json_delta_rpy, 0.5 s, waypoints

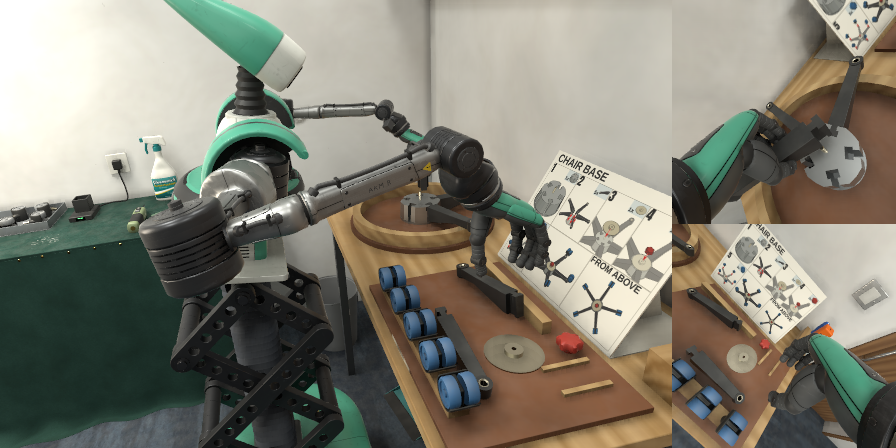R 387 -427 263, -1 0 -100, 97 26 -1, 49, tips 15 15 124, 21 79 125, 4 79 125, -13 80 122, -28 81 109. L 527 340 145, 1 -3 -100, -94 35 -2, 24, tips 15 -26 124, 20 -66 126, 4 -64 125, -13 -62 122, -28 -61 109. Base. Camera 71 -1015 637, 11 90 -41, 98 -17 -9

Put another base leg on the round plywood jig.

{"right": {"position": {"x": -0.3, "y": -0.2, "z": 0.1}, "grip": 0.52, "thumb": {"thumb_x": 0.1, "thumb_y": 0.2, "thumb_z": -0.1}, "ring": {"ring_x": 0.0, "ring_y": 0.1, "ring_z": 0.0}, "little": {"little_x": 0.0, "little_y": -0.3, "little_z": 0.0}}, "left": {"position": {"x": 13.6, "y": 62.5, "z": -22.3}, "rotation": {"roll": 1.4, "pitch": -0.1, "yaw": -2.1}, "grip": 0.10, "thumb": {"thumb_x": -0.5, "thumb_y": -24.0, "thumb_z": -7.9}, "index": {"index_x": -0.2, "index_y": 13.7, "index_z": -4.2}, "middle": {"middle_x": 0.4, "middle_y": 5.8, "middle_z": -2.1}, "ring": {"ring_x": 0.2, "ring_y": 4.2, "ring_z": -1.6}, "little": {"little_x": 0.1, "little_y": -0.7, "little_z": 0.0}}}
